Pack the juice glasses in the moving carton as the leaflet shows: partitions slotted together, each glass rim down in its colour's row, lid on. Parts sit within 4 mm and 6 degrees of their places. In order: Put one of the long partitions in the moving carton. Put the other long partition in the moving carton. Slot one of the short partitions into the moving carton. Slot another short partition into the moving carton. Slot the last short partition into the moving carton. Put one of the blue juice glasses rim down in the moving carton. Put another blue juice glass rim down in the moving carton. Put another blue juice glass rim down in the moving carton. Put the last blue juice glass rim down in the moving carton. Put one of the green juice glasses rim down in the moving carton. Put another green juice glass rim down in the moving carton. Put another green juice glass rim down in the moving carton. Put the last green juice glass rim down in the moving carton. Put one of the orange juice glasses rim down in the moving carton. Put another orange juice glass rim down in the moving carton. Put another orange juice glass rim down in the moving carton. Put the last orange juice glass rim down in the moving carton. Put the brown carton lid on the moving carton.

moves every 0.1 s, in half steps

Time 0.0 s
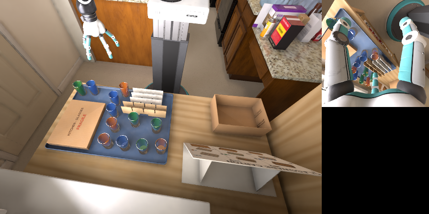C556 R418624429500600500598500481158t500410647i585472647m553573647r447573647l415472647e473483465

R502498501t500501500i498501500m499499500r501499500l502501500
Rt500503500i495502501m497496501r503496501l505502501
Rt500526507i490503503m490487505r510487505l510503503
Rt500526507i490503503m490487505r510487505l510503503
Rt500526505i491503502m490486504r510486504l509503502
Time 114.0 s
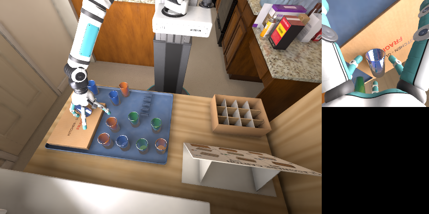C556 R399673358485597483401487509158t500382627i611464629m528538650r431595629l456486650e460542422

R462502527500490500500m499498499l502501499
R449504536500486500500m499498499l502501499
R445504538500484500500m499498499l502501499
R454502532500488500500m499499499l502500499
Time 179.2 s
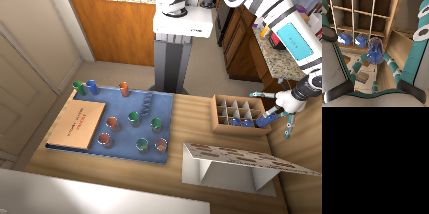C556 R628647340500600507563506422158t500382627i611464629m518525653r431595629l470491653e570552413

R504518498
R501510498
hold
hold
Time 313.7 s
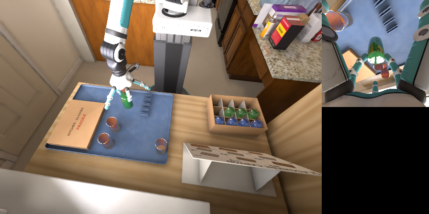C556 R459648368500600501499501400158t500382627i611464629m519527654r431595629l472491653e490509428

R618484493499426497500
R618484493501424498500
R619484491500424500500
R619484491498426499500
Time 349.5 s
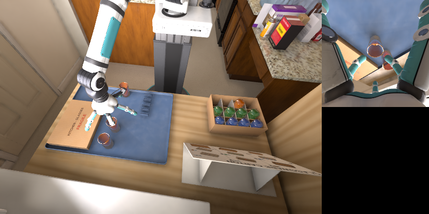C556 R439658342500600500475500403158t500382627i611464629m521528647r431595629l467489647e479534413

hold
hold
hold
hold
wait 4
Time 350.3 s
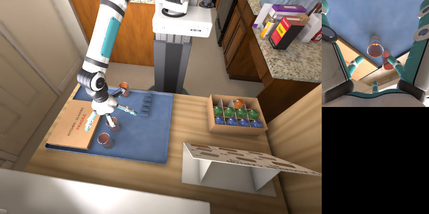C556 R439658342500600500475500403158t500382627i611464629m525535647r431595629l459487647e479534413

R499520502
R498542503
R499546504
R501536503
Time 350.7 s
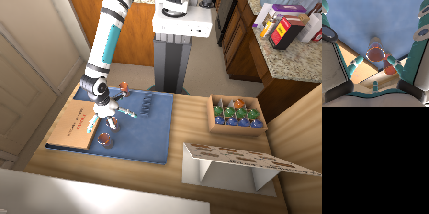C556 R439665342500600500475500403158t500382627i611464629m525535647r431595629l459487647e478538411

R502520501
hold
hold
R501498503
hold
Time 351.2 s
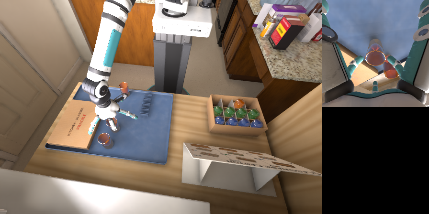C556 R439668342500600500475500403158t500382627i611464629m525535647r431595629l459487647e478540410

hold
Rm497497501l504502501
hold
Rm497497501
Rm498496501l504501501
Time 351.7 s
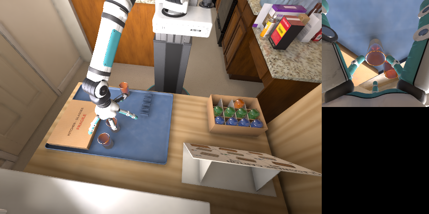C556 R439668342500600500475500403158t500382627i611464629m523532648r431595629l463488648e478540410

Rm498496501l504501501
Rm498496501l504501501
Rm497497501l504501501
Rm497497501l504501501
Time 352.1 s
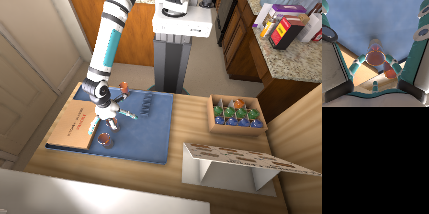C556 R439668342500600500475500403158t500382627i611464629m521529649r431595629l467489649e478540410

Rm497497501l504501501
hold
Rm497497501l504502501
hold
R501496503
R503478502m496497501l504503501
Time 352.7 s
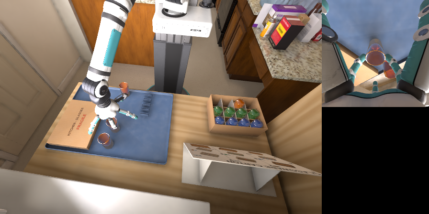C556 R439667342500600500475500403158t500382627i611464629m521528652r431595629l468489652e478540410

R511460498
R539460488492504494500
R571476478483506489500
R588492473478508485500
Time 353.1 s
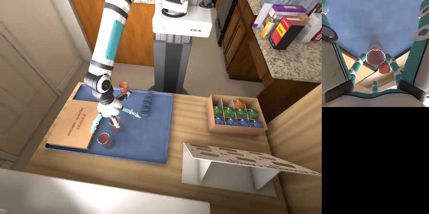C556 R447661339504600494473495404158t500382627i611464629m520528654r431595629l468490654e481533412

R592500471480508484500
R583502474481506485500
R568502478483504486500
R549500485488504489500
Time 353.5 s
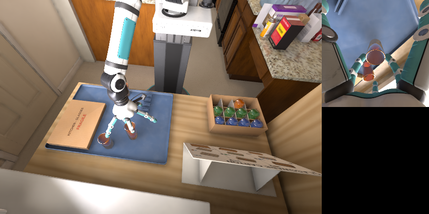C556 R465662333514597480467486407158t500382627i611464629m520528654r431595629l468490654e486529412

R534498489492504494500
R518498495495502497500
hold
hold
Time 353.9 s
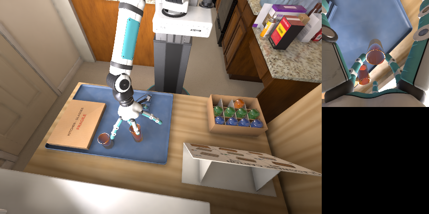C556 R470662331516596476465483408158t500382627i611464629m520528654r431595629l468490654e488529411

hold
R502510504
R504522505
R506522506
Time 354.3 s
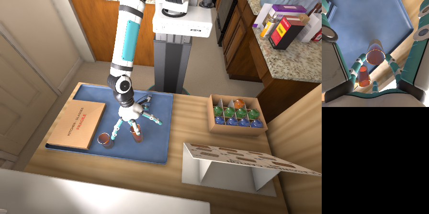C556 R470664331516596476465483408158t500382627i611464629m520528654r431595629l468490654e488530411

R507514507
R515506513
R525502520
R534504525
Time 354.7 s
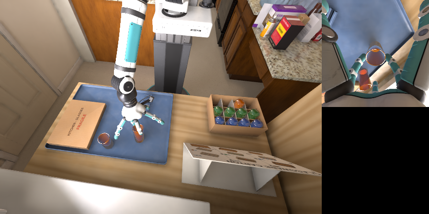C556 R474667333516596476465483408158t500382627i611464629m520528654r431595629l468490654e489530410

R539504529
R545508530502500501500
R546512531507500504500
R540518527510500507500
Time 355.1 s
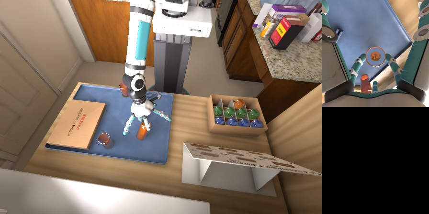C556 R482668339515596477465484408158t500382627i611464629m520528654r431595629l468490654e493526411

R533522522510500507500
R528528519510500507500
R523528516507500504500
R517526514501500498500
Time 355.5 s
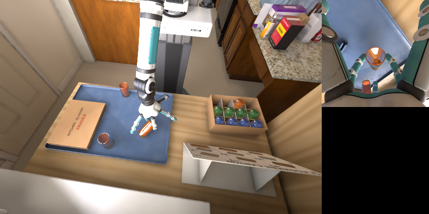C556 R489674343510598484466489407158t500382627i611464629m520528654r431595629l468490654e498528408

R513524513494500494500
R507520512493500496500
R504516508
R504512505
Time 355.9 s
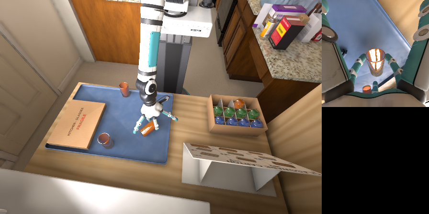C556 R491679345513597482465487407158t500382627i611464629m520528654r431595629l468490654e497531407

R502506504
R501502503
hold
hold
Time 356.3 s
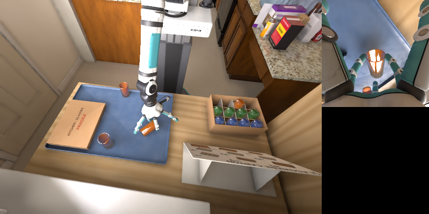C556 R492681345513597482466487407158t500382627i611464629m520528654r431595629l468491654e497531406

hold
Rm503504500l496498500
hold
Rl496497500
Rm503504499l496498499
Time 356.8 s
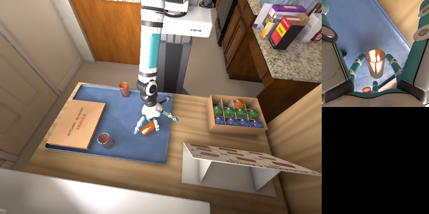C556 R492681345513597482466487407158t500382627i611464629m523532654r431595629l464488654e497532406

Rl496498499
Rm503503499l496499499
Rm503503499l496499499
Rm503504499l496499499
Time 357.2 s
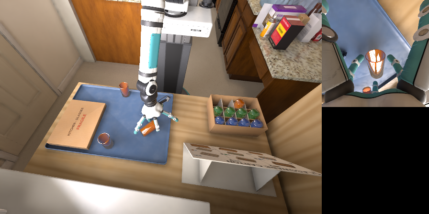C556 R492681345513597482465487407158t500382627i611464629m526535652r431595629l460487652e497532406

Rl496499499
Rm502504499l496499499
Rl496499499
Rm501501499l498499499
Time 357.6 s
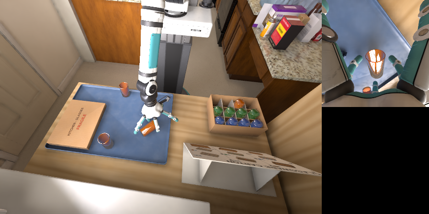C556 R492681345513597482465487407158t500382627i611464629m528539651r431595629l455486651e497532406

Rm500500499
Rm499499499l501500499
Rm499498499
R498498503m499498499l502501499
Rm499498499l502501499
Rm499498499l502501499
Rm499498499l502500499
Rm499498499l502500499
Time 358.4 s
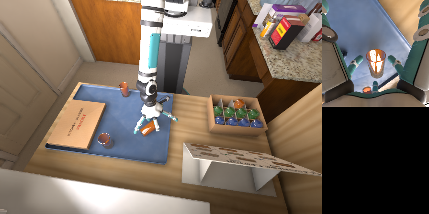C556 R492681346513597482465487407158t500382627i611464629m526535649r431595629l458487649e497531406

R488500492500498500500m499499499l502500499
R470502480500496500500m498499499l502501499
R456504468500494500500m499499499l502501499
R446504461500494500500m499499499l501501499
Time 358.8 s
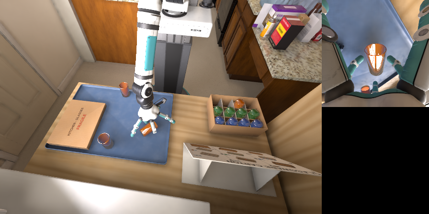C556 R486682341513598482468487406158t500382627i611464629m524534648r431595629l461487648e494535406

R448504462498494499500
R460502473497496501500
R475500483499498502500
R490498493
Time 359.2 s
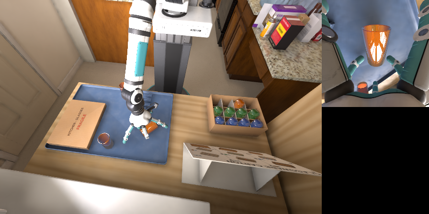C556 R478682335514597482471487405158t500382627i611464629m524533647r431595629l461488647e490540404

hold
hold
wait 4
Rm498496501l504501501
hold
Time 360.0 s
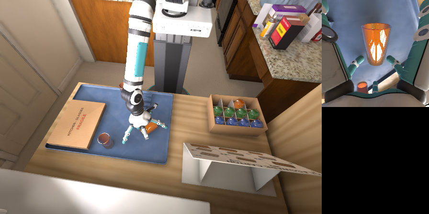C556 R477683334514597482471487405158t500382627i611464629m524532647r431595629l462488647e490540404

Rm497497501l504501501
Rm497497501l504501501
Rm497497501l504501501
Rm498496501l504501501
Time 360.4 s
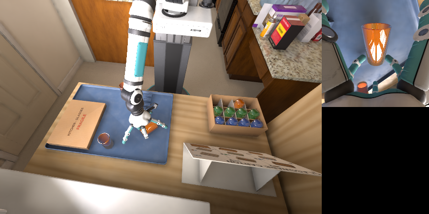C556 R477683334514597482471487405158t500382627i611464629m521529649r431595629l466489649e490540404

Rm498496501l504501501
Rm498496501l504501501
Rm497497501l504502501
hold
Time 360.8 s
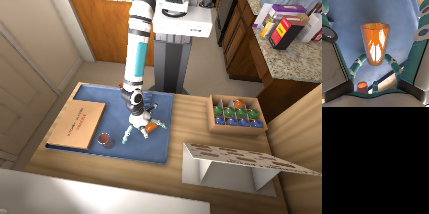C556 R477682334514597482471487405158t500382627i611464629m519526651r431595629l470490651e490540404

Rm496497501l504502501
hold
Rm496498500l504503500
R499498502m494496500l505503500
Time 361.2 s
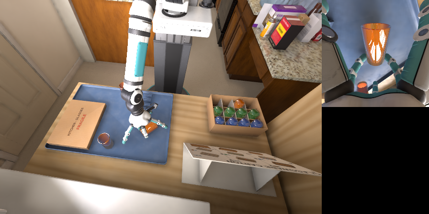C556 R477682334514597482471487405158t500382627i611464629m519526653r431595629l471490652e490540404

R501494503m494496499l505504499
R505486503503500502500
R509478504508500506500
R514468507515500510500
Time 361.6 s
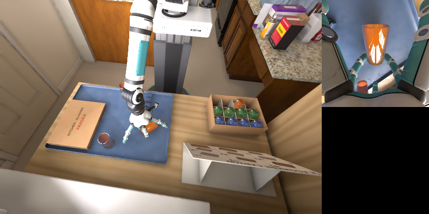C556 R478681335512598484471488405158t500382627i611464629m518526653r431595629l471491653e492539405

R518462510519500515500
R523462513519500515500
R528462516517500514500
R530466523
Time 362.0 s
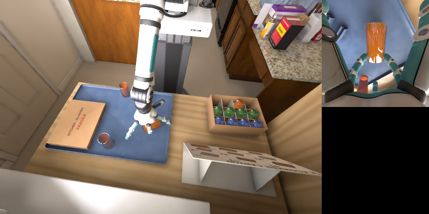C556 R483673338501600498472499404158t500382627i611464629m518526653r431595629l470491653e499534405

R533470527503500502500
R535478531503500499500
R536484532
R536490532502500497500
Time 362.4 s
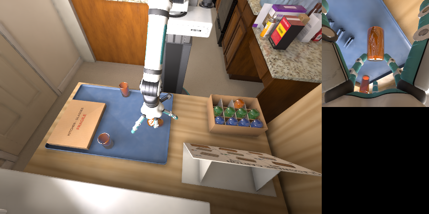C556 R490668343500600500472500404158t500382627i611464629m518526653r431595629l471491653e503527408

R536496532
R533502530
R529506525501498498500
R518504517
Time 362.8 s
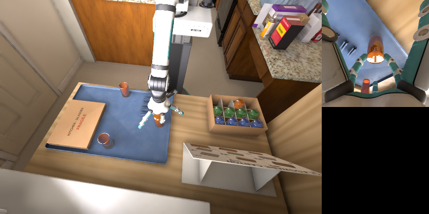C556 R498668350502600501472501404158t500382627i611464629m518526653r431595629l471491653e507523409

R509500508501500498500
R502490504
R499476502
R499454502
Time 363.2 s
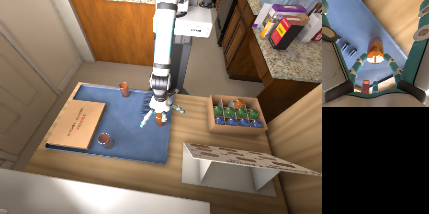C556 R499666351502600502472502404158t500382627i611464629m518526653r431595629l471491653e507522410

R507438504
R537436513500496500500
R572442522500494500500
R600456527500492500500
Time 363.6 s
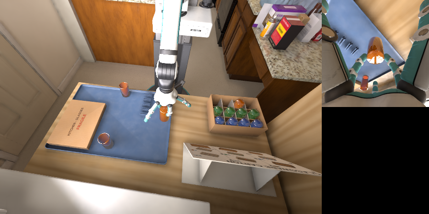C556 R507654353502600501475502403158t500382627i611464629m518526653r431595629l471491653e512513417

R614468531500490500500
R620474533500490500500
R620472533498490499500
R620472533498490499500
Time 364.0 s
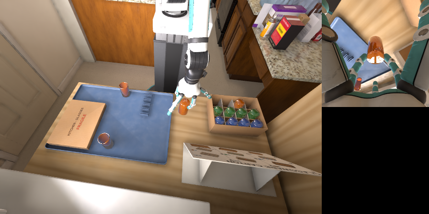C556 R533648359501600501482501402158t500382627i611464629m518526653r431595629l471491653e525506424

R619472535500490500500
R620474533500490500500
R620474533501490498500
R620472533501490498500
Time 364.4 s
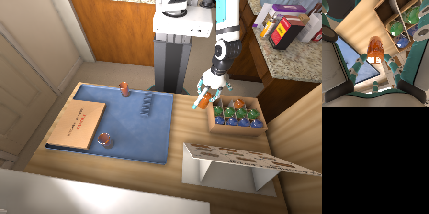C556 R560642366500600501489501401158t500382627i611464629m518526653r431595629l471491653e537504430

R619472535498490499500
R619472535498490499500
R616474532501490498500
R599488528501492498500
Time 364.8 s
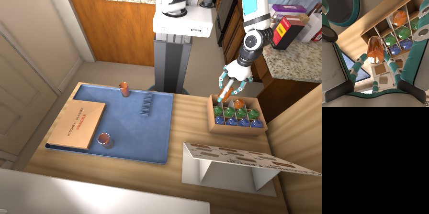C556 R586637373500600500497500400158t500382627i611464629m518526653r431595629l471491653e547503436

R576502523500494500500
R542520514500496500500
R512532503499498497500
R497524501
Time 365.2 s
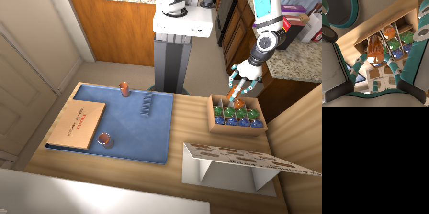C556 R597641376500600500500500400158t500382627i611464629m518526653r431595629l471491653e553507435

hold
hold
hold
hold
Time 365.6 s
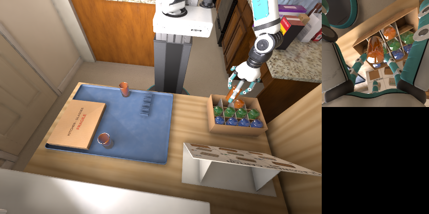C556 R597642376501600500500500400158t500382627i611464629m518526653r431595629l471491653e553507434

hold
hold
R496506495
R495516489
